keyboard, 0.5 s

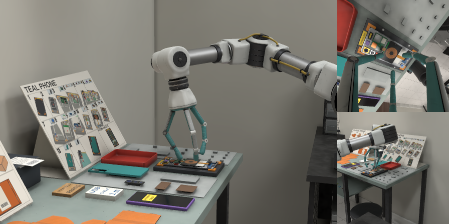R 74 428 1518, 20 98 -7, 93 -21 -31, 65, tips 0 -39 200, 33 20 199, -34 20 200. Base. Camera 476, 0 19 98, 100 0 0

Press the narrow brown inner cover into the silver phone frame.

> f6 s1
